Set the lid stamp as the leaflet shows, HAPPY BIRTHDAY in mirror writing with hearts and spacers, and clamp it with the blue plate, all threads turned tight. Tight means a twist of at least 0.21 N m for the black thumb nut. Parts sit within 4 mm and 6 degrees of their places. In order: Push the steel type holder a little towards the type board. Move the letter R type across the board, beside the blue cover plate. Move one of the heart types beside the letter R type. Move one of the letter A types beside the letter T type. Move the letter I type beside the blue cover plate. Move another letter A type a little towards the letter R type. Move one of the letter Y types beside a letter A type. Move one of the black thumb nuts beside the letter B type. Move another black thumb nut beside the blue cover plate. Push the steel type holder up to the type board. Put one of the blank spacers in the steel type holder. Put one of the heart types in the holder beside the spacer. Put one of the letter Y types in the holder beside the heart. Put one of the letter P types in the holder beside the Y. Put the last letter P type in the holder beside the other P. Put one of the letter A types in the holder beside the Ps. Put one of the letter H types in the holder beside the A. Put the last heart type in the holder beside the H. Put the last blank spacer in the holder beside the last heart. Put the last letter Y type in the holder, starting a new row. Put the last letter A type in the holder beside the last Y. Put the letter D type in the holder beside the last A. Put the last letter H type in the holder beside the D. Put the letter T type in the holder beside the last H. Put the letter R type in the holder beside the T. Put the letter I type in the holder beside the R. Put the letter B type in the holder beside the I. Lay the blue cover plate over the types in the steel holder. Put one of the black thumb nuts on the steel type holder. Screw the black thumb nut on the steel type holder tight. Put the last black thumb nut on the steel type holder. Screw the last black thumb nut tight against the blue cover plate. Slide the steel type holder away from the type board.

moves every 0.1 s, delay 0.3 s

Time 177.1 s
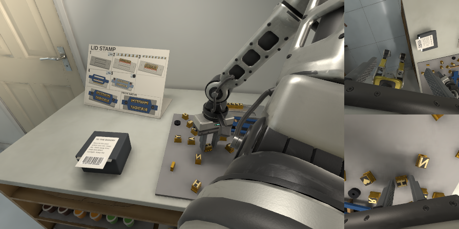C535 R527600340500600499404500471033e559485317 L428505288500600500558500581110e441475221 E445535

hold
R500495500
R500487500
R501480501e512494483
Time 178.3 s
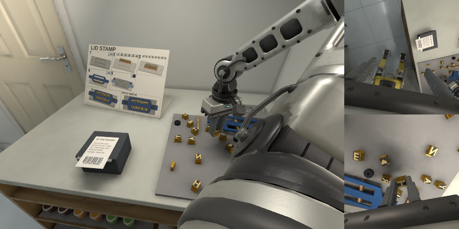C535 R535590349500600499410499457021e570486308 L428505288500600500558500581110e441475221 E445535

R540500545500477500500
R540500545500477499500
R540500545501476499500
R540500545501476499500
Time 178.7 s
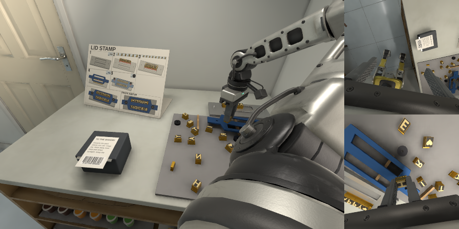C535 R552590368499600500429499430021e577496311 L428505288500600500558500581110e441475221 E445535

R541500546501477499500
R537500543501479500500
R532501537501481500500
R527502531501484499500
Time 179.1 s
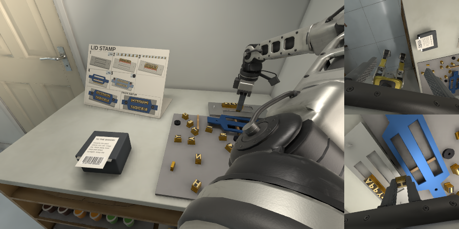C535 R570590387500600499457499410021e579509319 L428505288500600500558500581110e441475221 E445535

R520505523501488499500
R514509515500492499500
R507513507
R502516502
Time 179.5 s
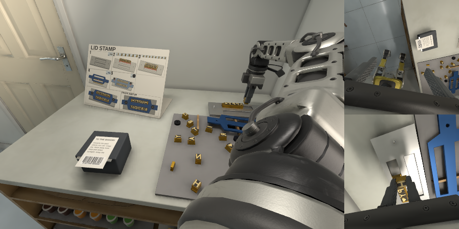C535 R583590402499600500482500402021e573524330 L428505288500600500558500581110e441475221 E445535

R501513500
R500509500
R500505500
hold
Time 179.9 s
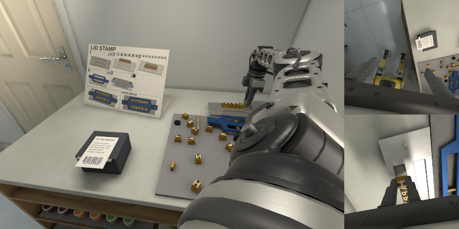C535 R585596405500600500487500401021e568533335 L428505288500600500558500581110e441475221 E445535

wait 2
R499500500
R499501500
R500503500
R500504500
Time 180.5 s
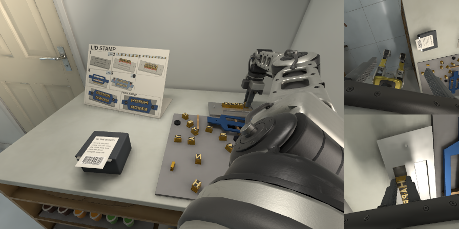C535 R585598404500600500487500401021e568534335 L428505288500600500558500581110e441475221 E445535

R498503502
R497501503
R496500502
R496501501
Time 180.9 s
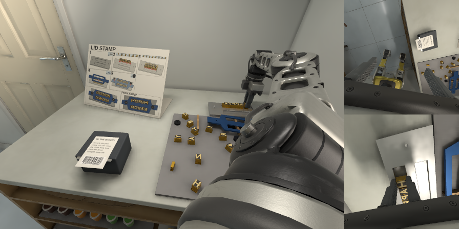C535 R585599404500600500487500401021e568534335 L428505288500600500558500581110e441475221 E445535

R498503501
R500504500
hold
hold
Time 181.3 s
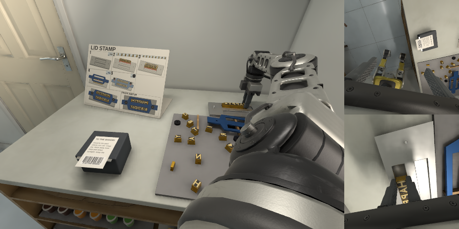C535 R584600405500600499487499401021e567535336 L428505288500600500558500581110e441475221 E445535

hold
R500500500
hold
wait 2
R500500500500500500512
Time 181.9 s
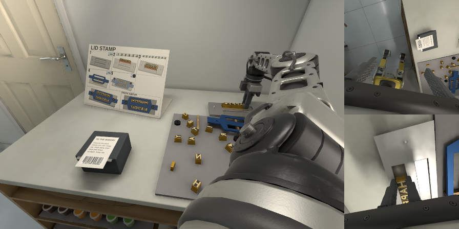C535 R584600405500600500487500401021e568534335 L428505288500600500558500581110e441475221 E445535

hold
hold
hold
R500499500
R500494500
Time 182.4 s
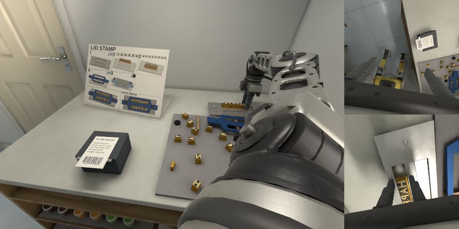C535 R584600405500600500487500401033e568534335 L428505288500600500558500581110e441475221 E445535

R499488499500499500500
R496484495501498500500
R492484488501496499500
R488488477500494499500
R484493470500492499500
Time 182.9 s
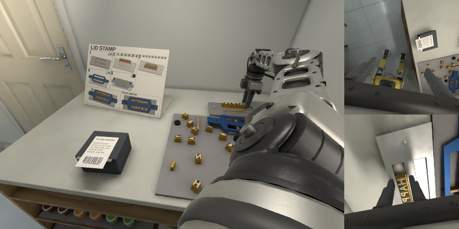C535 R583597404500600500488500401033e568533335 L428505288500600500558500581110e441475221 E445535

R479497463500490499500
R474499456500489499500
R472500451500488498500
R472501450500487498500
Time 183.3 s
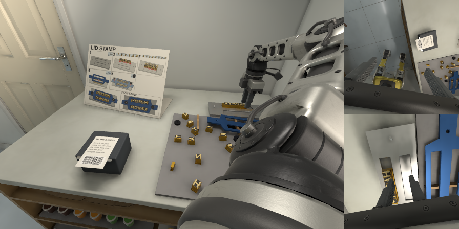C535 R578592394502600501498501400033e575517326 L428505288500600500558500581110e441475221 E445535

R471501451500486498500
R471500452500486498500
R471501452499487498500
R472503452499487498500e498483482
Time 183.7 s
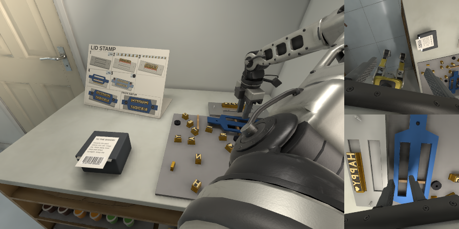C535 R566593374505600503516502401033e579501314 L428505288500600500558500581110e441475221 E445535

R473505454499488498500
R475506458500489498500
R481506468500491499500
R488504479499494500500
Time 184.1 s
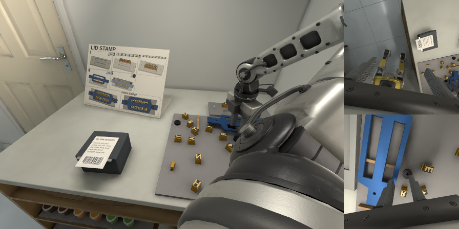C535 R556593355508600504533501405033e578492305 L428505288500600500558500581110e441475221 E445535

R494502490499497500500
R498501497
hold
hold
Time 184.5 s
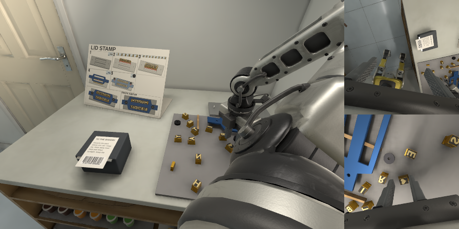C535 R547595341509599505545500411033e575487302 L428505288500600500558500581110e441475221 E445535

R501505500
R500510499500499500500
R500513499
R500512500500499500500
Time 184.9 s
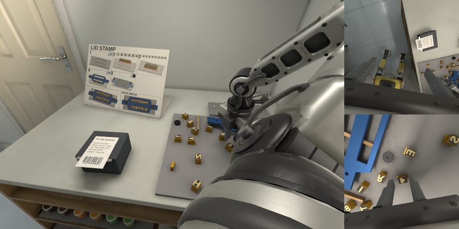C535 R547595341509599505546500411033e575487302 L428505288500600500558500581110e441475221 E445535

R501508500
R500504500500500500479
hold
hold
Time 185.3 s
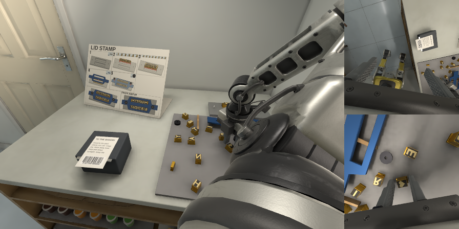C535 R547600340509599505547500412033e574489306 L428505288500600500558500581110e441475221 E445535

R500500500
R500499500
R500492500
R500483500
R500478500
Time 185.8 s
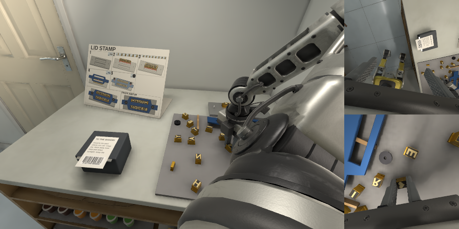C535 R547601340509599505547500412021e574490307 L428505288500600500558500581110e441475221 E445535

R502477503500501500500
R509482513500503500500
R517488525500506500500
R525495537500510500500
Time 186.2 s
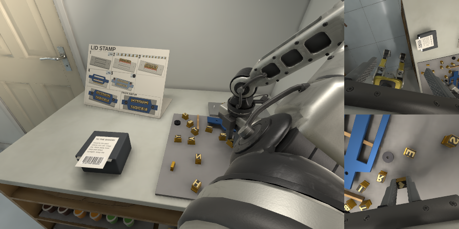C535 R547594340509599505547500412021e575487302 L428505288500600500558500581110e441475221 E445535

R531499546500513500500
R534500551500514500500
R535500552500514499500
R535500552501515499500
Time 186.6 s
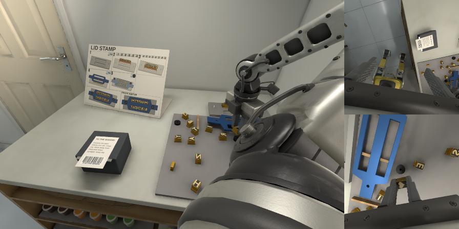C535 R554589350509599504538500408021e577488301 L428505288500600500558500581110e441475221 E445535

R535500552501515500500
R534500551500514500500
R533500550500513499500
R529500544501512499500
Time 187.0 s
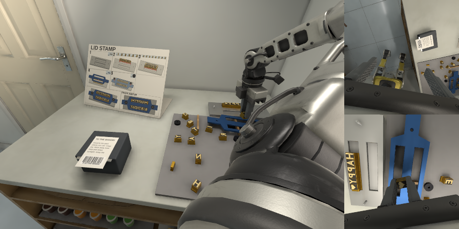C535 R570590375510599501515500401021e578498311 L428505288500600500558500581110e441475221 E445535

R525501538501510499500
R522502532501508499500
R516506524501507499500
R511510515500505499500
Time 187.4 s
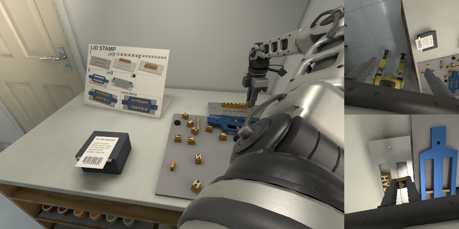C535 R584590395510600499496499400021e575512325 L428505288500600500558500581110e441475221 E445535

R507514507
R503516502500501499500
R501512501
R500509500
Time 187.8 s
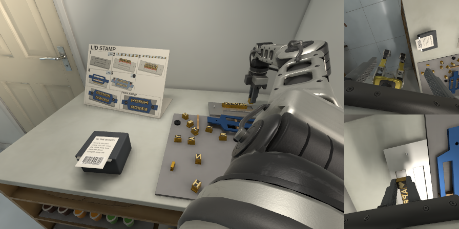C535 R589592403510600499488500401021e569528334 L428505288500600500558500581110e441475221 E445535

hold
hold
hold
hold
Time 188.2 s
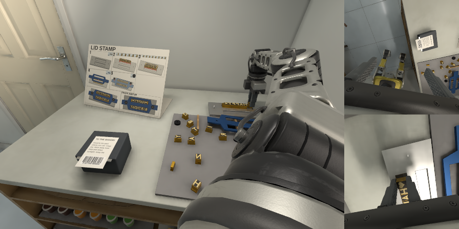C535 R590598404511599498487500401021e567532335 L428505288500600500558500581110e441475221 E445535

R499501500
R499502499
R500503499
R500503500
R498503502
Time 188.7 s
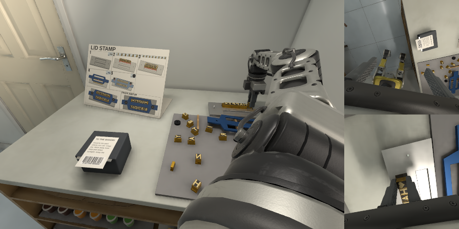C535 R590598404511599498487500401021e567533335 L428505288500600500558500581110e441475221 E445535

R497501503
R496501502
R496501501
R498502500
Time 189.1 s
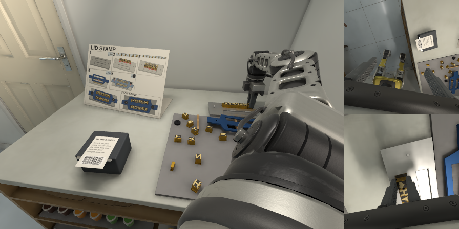C535 R590599404511599498487500401021e567533336 L428505288500600500558500581110e441475221 E445535

R499504500
R499504500
hold
hold
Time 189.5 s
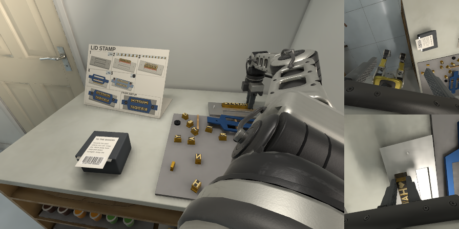C535 R589600404511599498487500401021e567533336 L428505288500600500558500581110e441475221 E445535

R499502500500500501512
hold
hold
hold
R500496500
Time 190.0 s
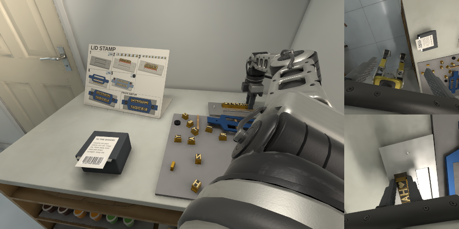C535 R589601404510599498487500401034e567533336 L428505288500600500558500581110e441475221 E445535

R500490500
R498485498
R494483494
R485485487500501499500
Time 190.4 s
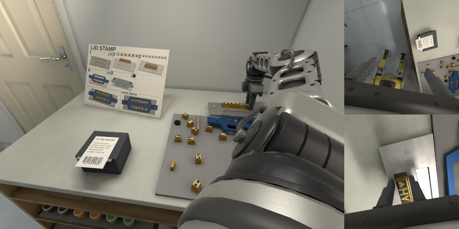C535 R589600404510599498487500401033e567533335 L428505288500600500558500581110e441475221 E445535

R476489479
R470494471500502500500
R464497464499503500500
R457499459499503500500
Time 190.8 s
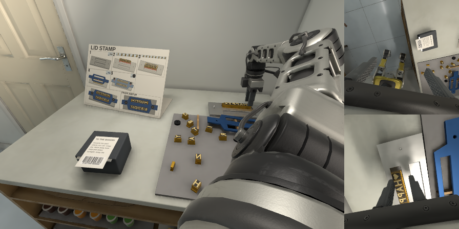C535 R584593400511599499486500401033e570523332 L428505288500600500558500581110e441475221 E445535

R454501458499503500500
R454501458499502500500e498475485
R454500458499502500500e496478487
R454500458499503500500e493480490
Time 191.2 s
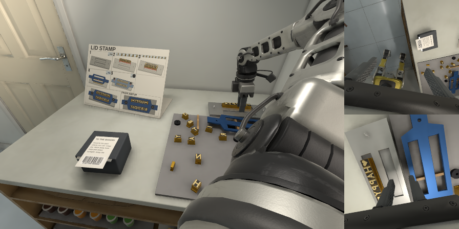C535 R568592385512599498482500402033e572505324 L428505288500600500558500581110e441475221 E445535

R454501458499503499500
R454500458499503499500
R455500458500503500500
R455500458500503500500
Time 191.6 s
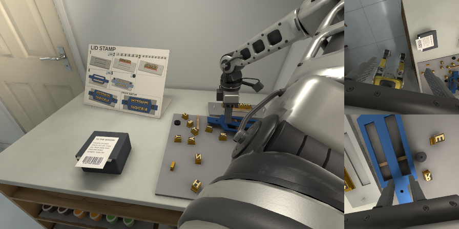C535 R548592367513599497478500403033e570495318 L428505288500600500558500581110e441475221 E445535

R455500458499503500500
R455501459499503500500
R455502459499503500500
R455503459499503500500
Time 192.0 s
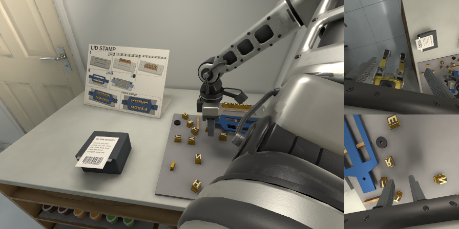C535 R529592348514599497474500404033e564489318 L428505288500600500558500581110e441475221 E445535

R457505461499503500500e465501519
R462507465500502500500e467506521
R472506475500502500500e480513519
R483504485
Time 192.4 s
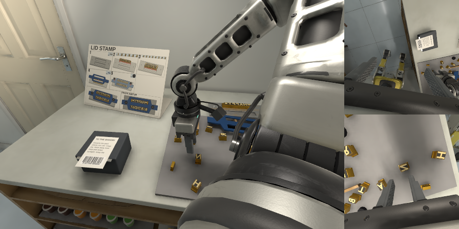C535 R510593331515599495470500405033e554488323 L428505288500600500558500581110e441475221 E445535

R492502494
hold
hold
hold
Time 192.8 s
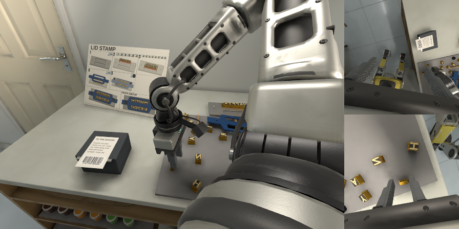C535 R500595321515599495468501405033e543491330 L428505288500600500558500581110e441475221 E445535

hold
hold
R499505501500499500500
R499510502500498500500
R499512501500498500500
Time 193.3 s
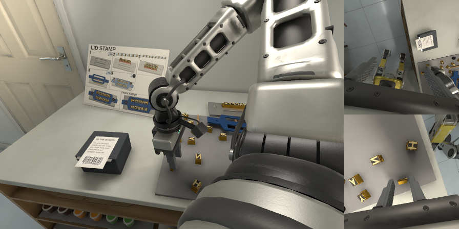C535 R499595321515599495468500405033e543491331 L428505288500600500558500581110e441475221 E445535

R500512500
R500509500
R500504501500500500479
hold
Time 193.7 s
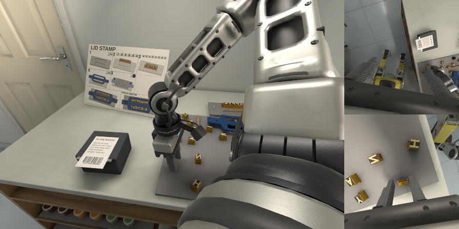C535 R499599321515599495469500405033e540493332 L428505288500600500558500581110e441475221 E445535

hold
hold
R500499500
R500492499
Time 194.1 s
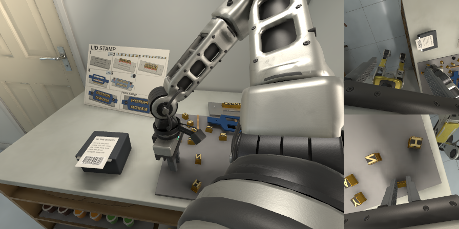C535 R499601322515599495470500405021e539494334 L428505288500600500558500581110e441475221 E445535

R500484499
R501479501
R503478503
R511482510500499500500
R521488518
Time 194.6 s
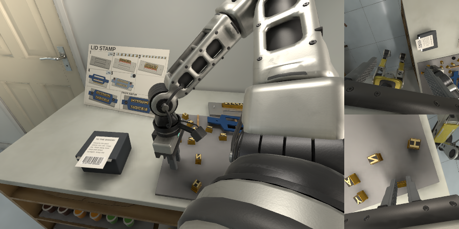C535 R499599321515599495470500405021e541492332 L428505288500600500558500581110e441475221 E445535

R532494528500498500500e533500483
R541498535e531498480
R545500539500498499500e526498480
R546500540500497499500e521498483
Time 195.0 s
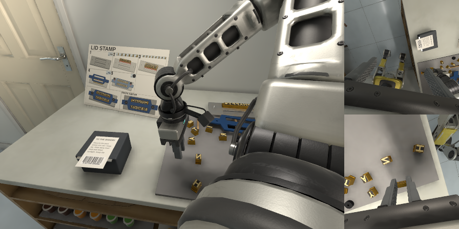C535 R504590326514599495470500404021e552491327 L428505288500600500558500581110e441475221 E445535

R546500540501497499500
R546500540501497499500
R547500540
R547499540501498499500
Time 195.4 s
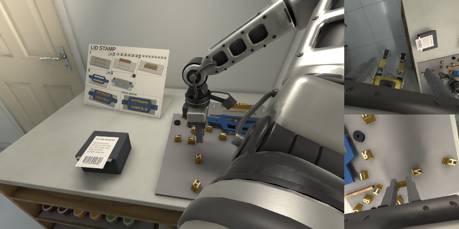C535 R522590341514599495474499404021e564490319 L428505288500600500558500581110e441475221 E445535

R546499540501497499500
R546500540
R546500540500498500500
R546500540500497500500
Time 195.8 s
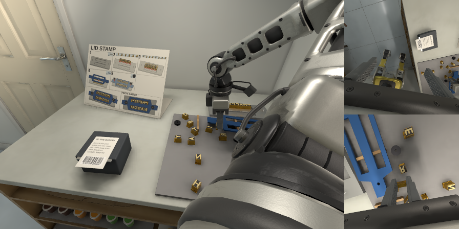C535 R542590358515599496477499403021e570493315 L428505288500600500558500581110e441475221 E445535

R545500540501497499500
R545500540501497499500
R546499540501497499500
R545500539
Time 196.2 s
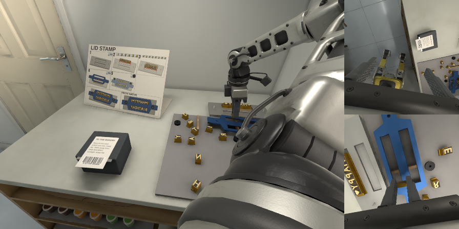C535 R562590375515599496481499402021e574500318 L428505288500600500558500581110e441475221 E445535

R539501535501498499500
R534501531501498499500
R528503525501498499500
R520506518
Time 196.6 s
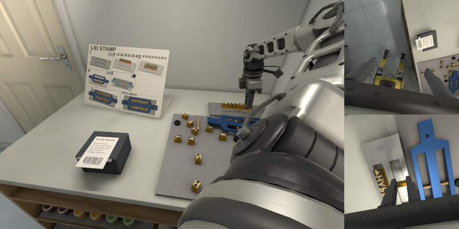C535 R581590392515599497484499401021e574511325 L428505288500600500558500581110e441475221 E445535

R512511510
R505515503
R501515501500500500500
R500512500
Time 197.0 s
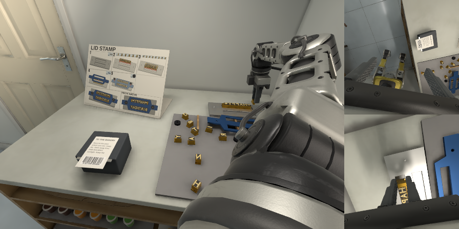C535 R593591402515599498487500401021e569527334 L428505288500600500558500581110e441475221 E445535

R500508500
hold
hold
hold
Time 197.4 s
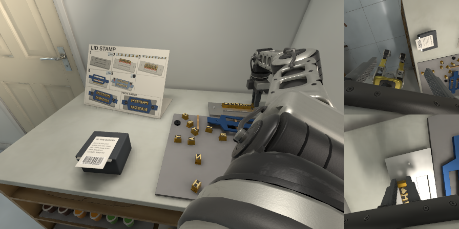C535 R595597403515599498487500401021e567533335 L428505288500600500558500581110e441475221 E445535

R498500500
R496501500
R498501500
R500502500
R501503500
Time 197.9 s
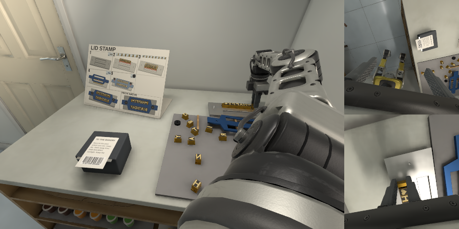C535 R594598403515599498487500401021e567533335 L428505288500600500558500581110e441475221 E445535

R501504501
R500503502
R500502503
R500502502
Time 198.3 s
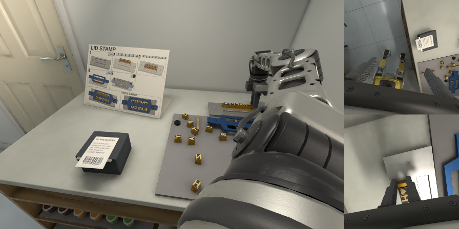C535 R594599403515599498487500401021e567533335 L428505288500600500558500581110e441475221 E445535

R500503501
R500504500
R500504500
hold
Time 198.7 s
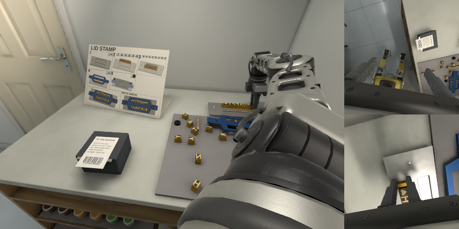C535 R594600404515599497487499401021e567536336 L428505288500600500558500581110e441475221 E445535

R500504500
hold
hold
R500501500
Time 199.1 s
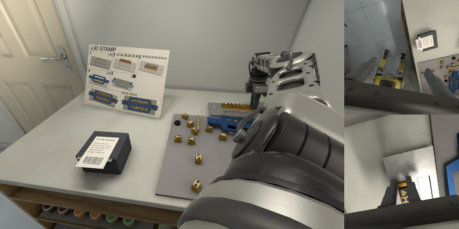C535 R594600404515599498487500401021e567534336 L428505288500600500558500581110e441475221 E445535

hold
hold
hold
R500501500500500500512
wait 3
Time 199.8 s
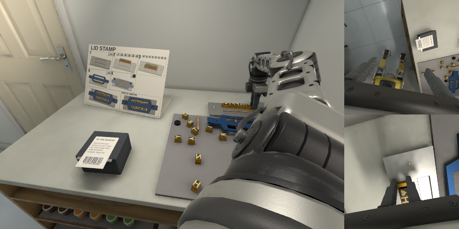C535 R594600403515599498487500401021e567534336 L428505288500600500558500581110e441475221 E445535

R500497500
R500493500
R498487500500498500500
R493483497499496500500
